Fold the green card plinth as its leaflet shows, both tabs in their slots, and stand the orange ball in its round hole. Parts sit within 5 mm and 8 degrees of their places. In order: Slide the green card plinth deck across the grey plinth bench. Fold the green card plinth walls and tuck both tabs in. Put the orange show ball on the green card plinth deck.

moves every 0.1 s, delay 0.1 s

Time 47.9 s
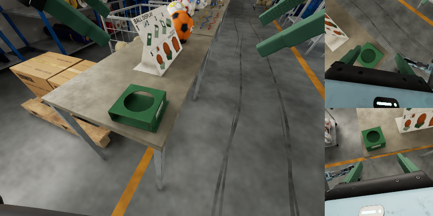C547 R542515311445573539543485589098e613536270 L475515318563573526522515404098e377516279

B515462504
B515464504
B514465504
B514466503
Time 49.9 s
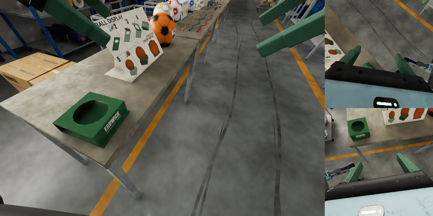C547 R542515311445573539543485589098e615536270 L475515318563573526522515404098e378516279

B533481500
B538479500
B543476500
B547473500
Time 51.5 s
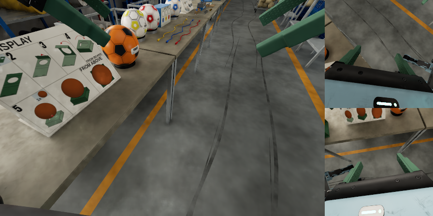C547 R542515311444573539543485589098e615536271 L475515318563573526522515404098e379516280

B552471500
B547473500
B543476500
B538479500
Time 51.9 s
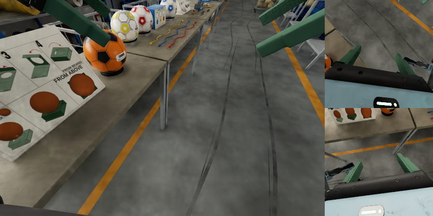C547 R542515311444573539543485589098e615536271 L475515318563573526522515404098e379516279

B533482500
B526485500
B520488500
B514492499
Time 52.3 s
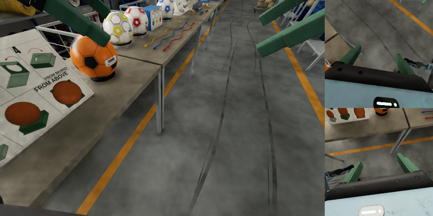C547 R542515311444573539543485589098e615536271 L475515318563573526522515404098e379516279

B508496499
B503498501
B503497507
B506494514
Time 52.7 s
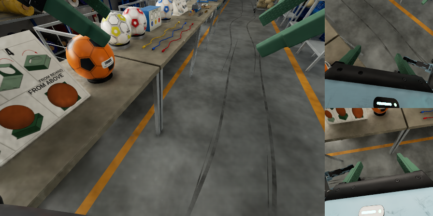C547 R542515311444573539543485589098e616536271 L475515318563573526522515404098e379516280

B511490523
B515487530
B518483538
B521481545
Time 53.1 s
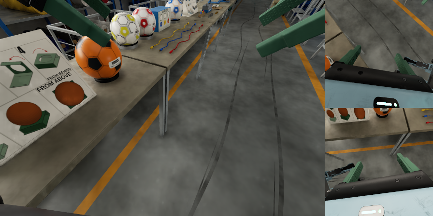C547 R542515311445573539543485589098e616536271 L475515318563573526523515404098e379516280

B525478551
B528476557
B530474563
B533472569
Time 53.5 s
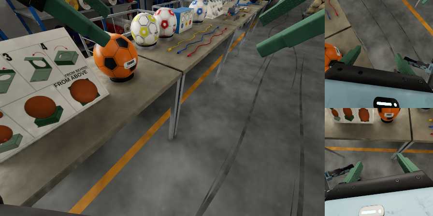C547 R542515311444573539543485589098e616536267 L475515318563573526523515404098e379516281

B535470573
B537469576
B538467579
B540466582
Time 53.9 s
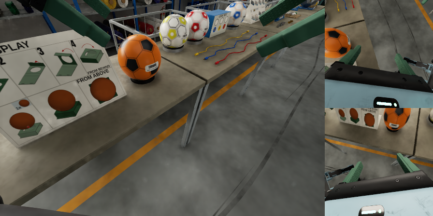C547 R542515311444573539543485589098e615536266 L475515318563573526523515404098e379516282

B540466584
B541467584
B541467583
B540466583
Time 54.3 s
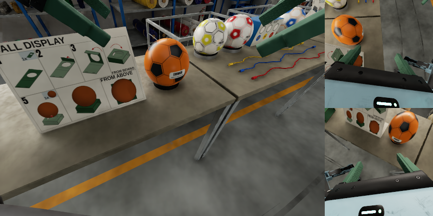C547 R542515311444573539543485589098e615536271 L475515318563573526523515404098e379516280

B539467582
B538468578
B536469575
B534470572
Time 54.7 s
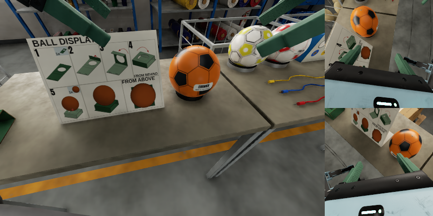C547 R542515311444573539543485589098e615536266 L475515318563573526523515404098e379516281

B532472567
B530474562
B527477556
B524479550
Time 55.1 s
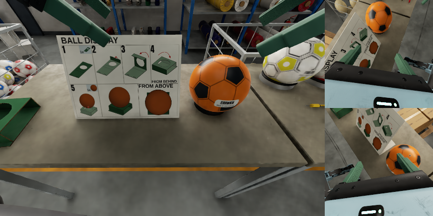C547 R542515311444573539543485589098e615536267 L475515318563573526523515404098e379516281

B521482544
B517485537
B513487529
B509490521
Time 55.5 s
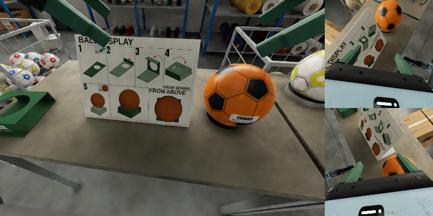C547 R542515311444573539543485589098e615536269 L475515318563573526522515404098e379516280

B506494513
hold
hold
hold
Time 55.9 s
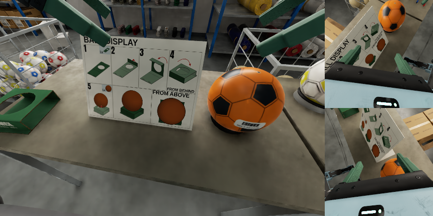C547 R542515311444573539543485589098e615536271 L475515318563573526522515404098e379516279

hold
hold
hold
hold
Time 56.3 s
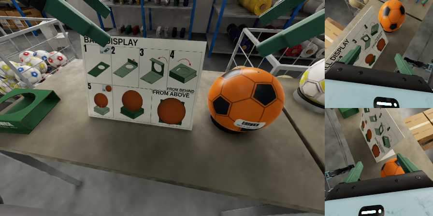C547 R542515311444573539543485589098e616536271 L475515318563573526522515404098e379516280

hold
R509505501500498500500 L505505497500498500500
R520510503500496500500 L511511495500497500500
R532517504500496500500 L518517494500496500500
R539523503500496500500 L521522495500496500500
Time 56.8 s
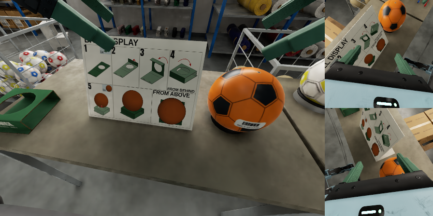C547 R548518311443573537539485591098e620541267 L478518317562573528525515404098e380516281

R542527502 L522526497
R542528501500499500500 L521527499
R541529500 L521529501
R540530500500501500500 L521531503
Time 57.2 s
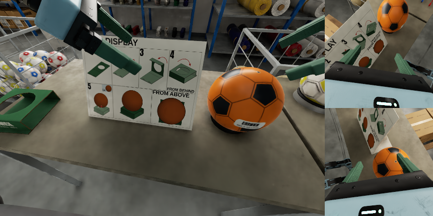C547 R563528312442573536537485592098e628548257 L486528315561573530528515405098e383518284

R538532501 L522532505500501500500e511507511
R537534502 L523534505
R535535504 L524534504
R534536507500499500500 L527536503500499500500
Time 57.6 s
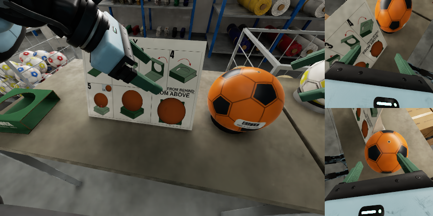C547 R582544312442573536537484591098e636556239 L497544317561573529527515405098e390522291

R531537511500497500500 L529537502500497500500
R527537514499495500500 L531537499500495500500
R522536518500493500500 L534535496500492500500
R516534521500490500500 L535533493501490500500
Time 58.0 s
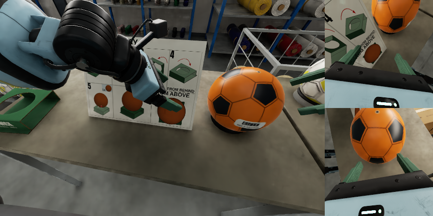C547 R593557316440573534533485593098e637560235 L508558317560574532531515406098e398526296

R511532523500488499500 L536531491501488500500e545508517
R506529524500487499500 L537529491500486500500e552508515
R501526524500485499500 L538526491500484499500e557509512
R497522523500485500500 L537523491500484499500
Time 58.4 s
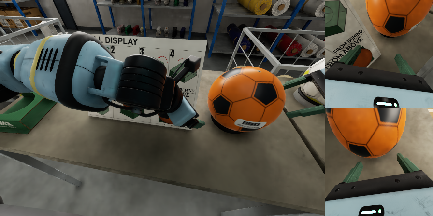C547 R599571326435573523517485597098e632565244 L523571314553574542547516413098e418530304

R494519518500486500500 L532520493500486500500
R494513514500488499500 L526513496500488500500
R496509509500492499500 L518509497500491500500
R497506506500495499500 L512506498500494500500
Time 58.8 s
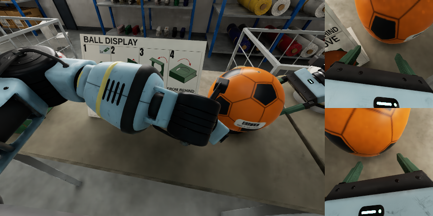C547 R597580334432573509496485599098e623565257 L538580311544573552564515425098e440534306

R498503503500497500500 L506503499
hold
R500500500 L500500500
hold
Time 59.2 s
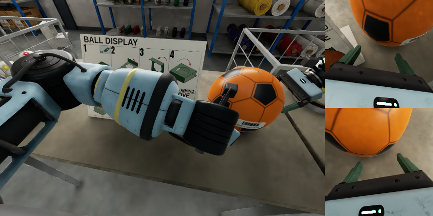C547 R596581336432573505491485598098e621564260 L541581310541573554568515428098e446536305

hold
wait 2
L499500501
hold
L500500500
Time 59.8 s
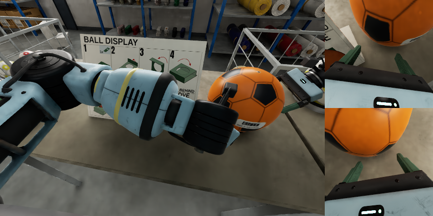C547 R596581336432573505491485598098e621564260 L541581310541573554568515428098e445536305

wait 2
R497511500500500499500 L507511504
R494521499 L514520508501499500500
R490520497 L517519509
R487511494 L516510508e512503498
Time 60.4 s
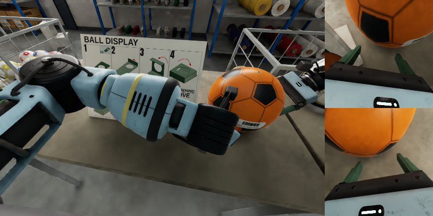C547 R595586335432574505491485598098e621566259 L544586312540573555568516429098e448538305

R486504493 L514504507
R488499494 L512499505
R493494497 L507494503
R498489499 L502489501
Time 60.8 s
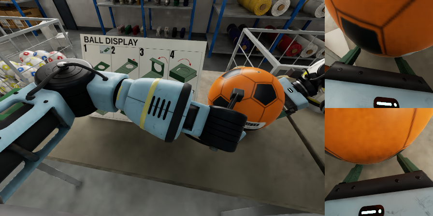C547 R589588333433574505491485598098e622569256 L550588315540573555569516429098e454539304

R499483500 L501483500
R499479499501500500500 L500479500500501499500
R502480495501503500500 L501479500500504499500
R505480489501507501500 L502480501500508500500
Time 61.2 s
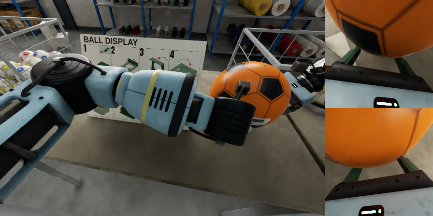C547 R589582333433574506492485598098e622567257 L550582315540573555568516429098e453536304

R508475483500512501500 L503474501500513500500
R509468478500516501500 L503466501501516499500e484481501
R507464475501517500500 L502463500501517499500
R505465474501517500500 L502463500500518500500
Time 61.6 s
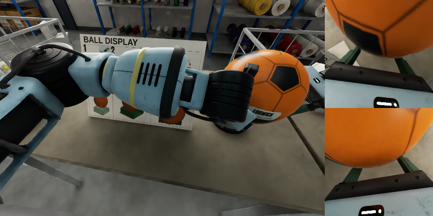C547 R593570325435574520513484598098e632564244 L551570316551573546552516416098e447529304

R503466473500516501500 L501464500500518500500
R500465473500516501500e515486471 L500463499501517499500
R496465473500516501500e513484473 L497463498501516499500
R492465473500515501500 L495464498500516499500
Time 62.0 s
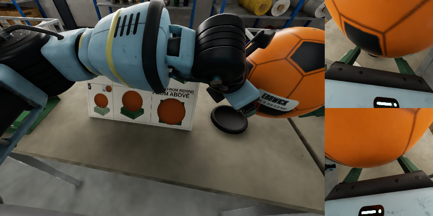C547 R594557315442574535534484592098e638559233 L551557315559574532531516406098e442525304

R487466474500514501500 L492465497500515499500
R482469475500513500500 L488467496500514499500
R476471477500511500500 L483469495500512499500
R471474479500509500500 L477473494500510499500
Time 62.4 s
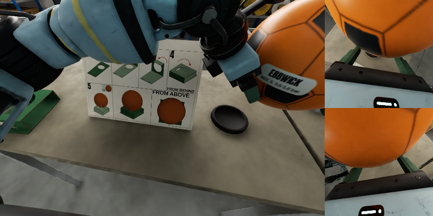C547 R589542304451574547555484582098e641550224 L547542314565574517509516402098e437522304

R465478483501506501500 L470477493500507499500
R460482487501504501500 L464482493500504499500
R456488493 L459488494
R455493498500497500500 L456494496500498499500e458501493
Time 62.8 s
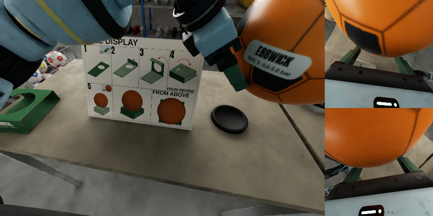C547 R575533296457573553565484575098e640547232 L535533311567573510497516401098e427521303

R455498502500494500500 L455499497500496500500e458502491
R455501505500493500500 L455502498500494500500e456503488
R455505508500492500500 L454505498500493499500
R455507511501491500500 L454507499500492499500
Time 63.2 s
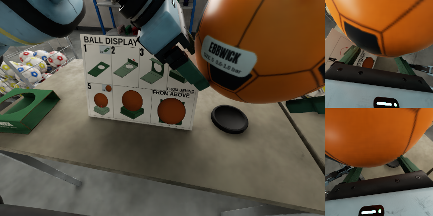C547 R554532297454574550560484578098e630546254 L513532310567573514503516401098e404522298

R456508514501490500500 L455509501499491500500
R457510515500489501500 L457511501499490500500
R462510515500490501500 L463510501500491499500
R468509513501491500500 L469509501500492499500
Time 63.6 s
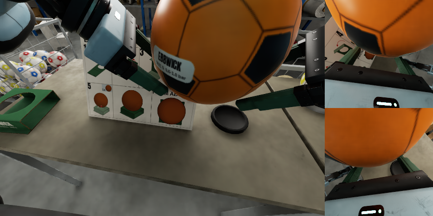C547 R539536302449574544551484585098e621548265 L497535310565573520514515402098e391526292

R477506510501493500500 L478507501500494500500
R484504507501495500500 L485505501500496500500
R491503504 L493503501
R496501502 L498501500
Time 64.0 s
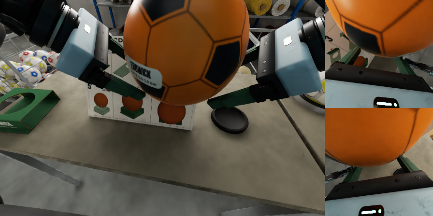C547 R528539306445573540544484589098e614550271 L486538310563573526522516404098e382529286

hold
hold
hold
B500502502
B501503505
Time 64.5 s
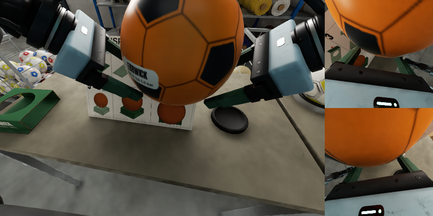C547 R528539306445573540543484589098e613550272 L485539311563573527523516404098e381529285

B501505508
B501506511
B501508512
B502509514
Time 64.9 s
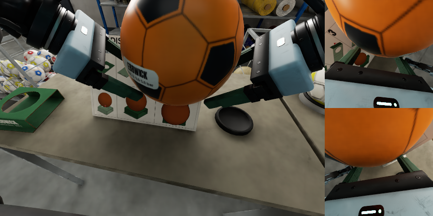C547 R528539306445573540543484589098e614550272 L485539310562573527523516404098e381529285

B502510515
B502510516
B502510516
B502509516
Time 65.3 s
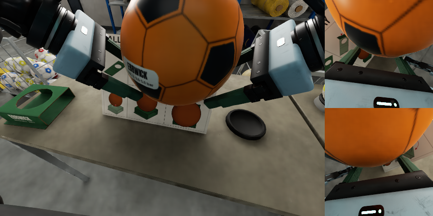C547 R528539306445573540543484589098e614550272 L485539310563573527523516404098e381529285

B502509516
B502509515
B502508513
B501507511
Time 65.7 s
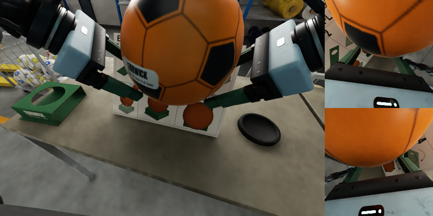C547 R528539306445573540543484589098e614550272 L485539310563573527523516404098e381529285

B501505508
B501504506
B501502504
hold
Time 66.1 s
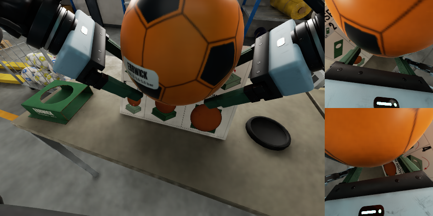C547 R528539306445573540543484589098e614550272 L485539310563573527523516404098e381529285

B500501502
B500503504
B501505507
B501506510
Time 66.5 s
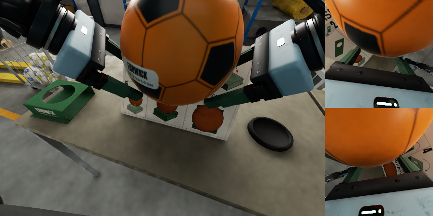C547 R528539306445573540543484589098e613550272 L485539311562573527523516404098e380529285

B501507512
B502508513
B502509515
B502510516
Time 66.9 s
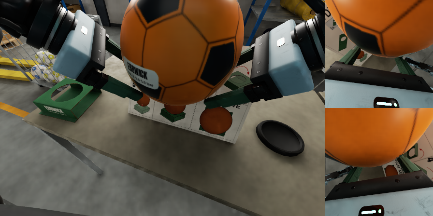C547 R528539306445573540543484589098e614550272 L485539311562573527523516404098e381529286

B502510516
B502510516
B502510516
B502510515
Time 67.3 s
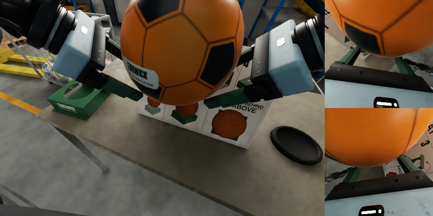C547 R528539306445573540543484589098e614550272 L485539311563573527523516404098e381529285

B502509514
B501507512
B501506510
B501505508
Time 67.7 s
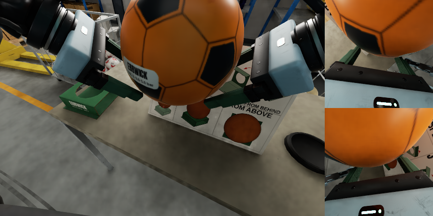C547 R528539306445573540543484589098e613550272 L485539310563573527523516404098e381529285

B501503505
hold
B500501502
B501503505
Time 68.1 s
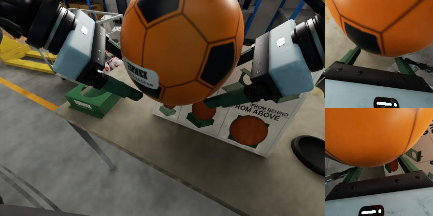C547 R528539306445573540543484589098e614550272 L485539310563573527523516404098e381529285

B501506509
B502508512
B502509514
B502509515
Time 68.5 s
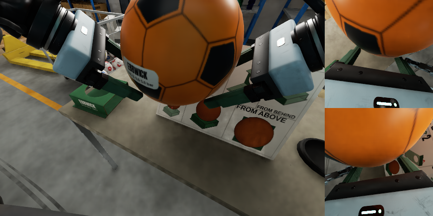C547 R528539306445573540543484589098e613550273 L485539311563573527523516404098e380529285

B501508513
B501506510
B501503506
hold
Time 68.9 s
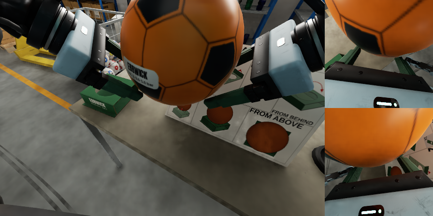C547 R528539306445573540543484589098e614550272 L485539311563573527523516404098e381529285

hold
hold
hold
hold
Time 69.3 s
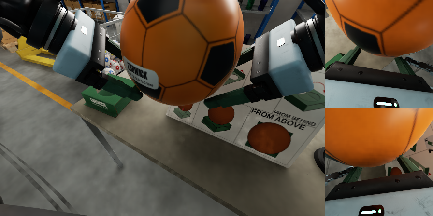C547 R528539306445573540543484589098e614550272 L485539311563573527523516404098e381529285

hold
R495498502500500500500 L496499504500501500500
R489497504 L490498508500502500500
R482496509500501500500 L484498513500503499500
R477497512500503500500 L479498517500503499500
